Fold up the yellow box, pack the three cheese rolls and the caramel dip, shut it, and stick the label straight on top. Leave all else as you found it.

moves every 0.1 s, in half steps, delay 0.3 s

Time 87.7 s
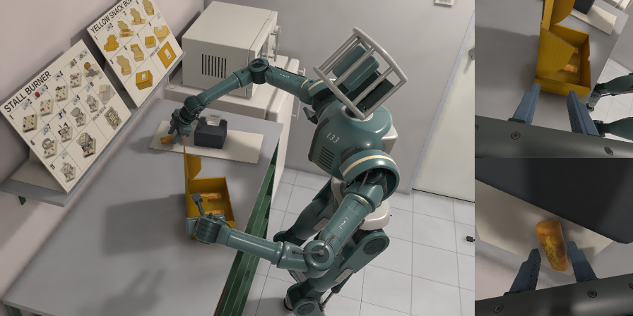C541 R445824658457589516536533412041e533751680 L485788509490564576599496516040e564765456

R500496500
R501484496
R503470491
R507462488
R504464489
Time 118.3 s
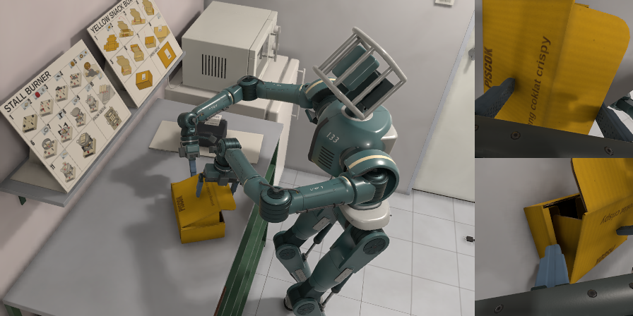C541 R474813582514582444520442421000e522761662 L492806555484599496596517524110e537749490

L469432493502500494495
L463442491
L465450491
L479470494
hold
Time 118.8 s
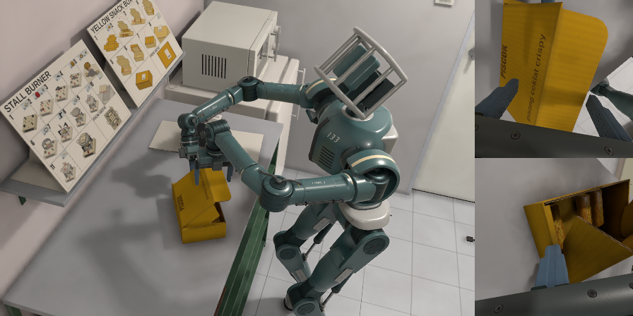C541 R474813581514581444520442421000e522761662 L490787554496600499597504525100e536741494

hold
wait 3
L496504501
hold
L497504501
hold
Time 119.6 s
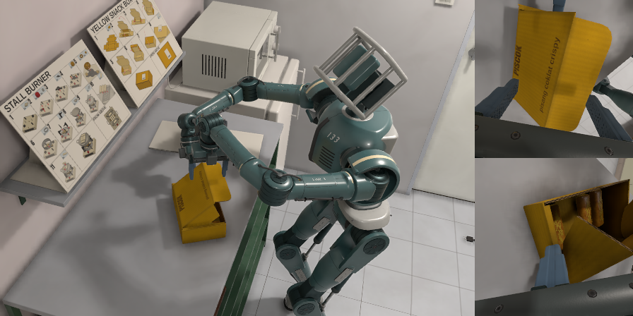C541 R474813581514581444520442421000e522761662 L486782553496600499597504525100e536738496

hold
L501522498
L503544497
L503552497
L503546499
L500542500
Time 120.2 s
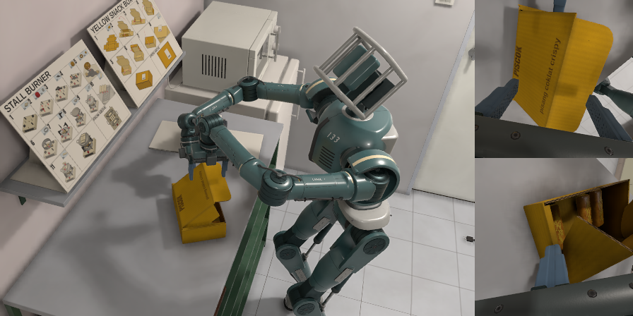C541 R474813581514581443520442421000e522761662 L486784553496600499597504525100e536739496

L496540499
L489536496
L481532495
L477530494
L477526494
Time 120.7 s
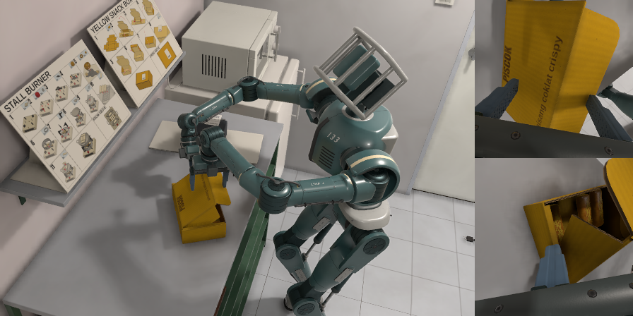C541 R474813581514581443520442421000e522761662 L487795552496600499597504525100e536745494

L484516496
hold
L496504499500500500500
hold
L498502499
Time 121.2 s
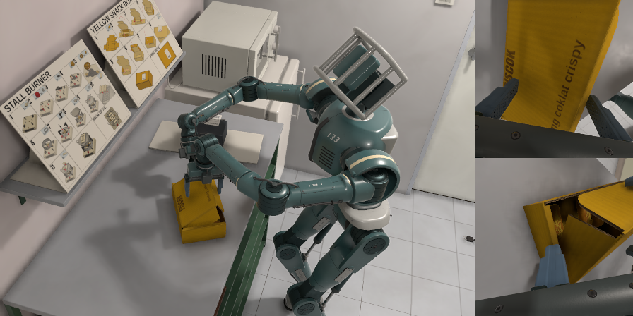C541 R474813581514581443520442421000e522761662 L483802551496600499597504525100e535748496

L498500499499500502487
L502502501497500509500
L506504502496500518476
L508504503496500522500
L508504503495500524492
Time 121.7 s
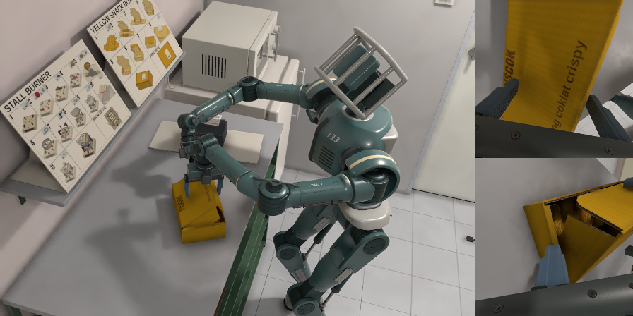C541 R474813581514581443520442421000e522761662 L483802551497600499597504525099e535748496

L504504501493500525500
L500506500493500525500
L496510499495500524500
L496514499497500520500
L496518499498500512500
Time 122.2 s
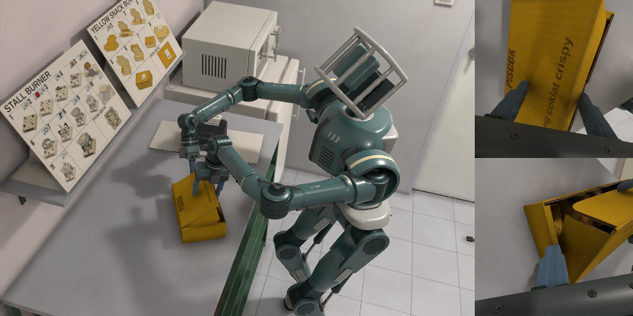C541 R474813581514581444520442421000e522761662 L485802552478597494594522525073e537747492

L498524499
L498526499
L500526500
hold
L498508499
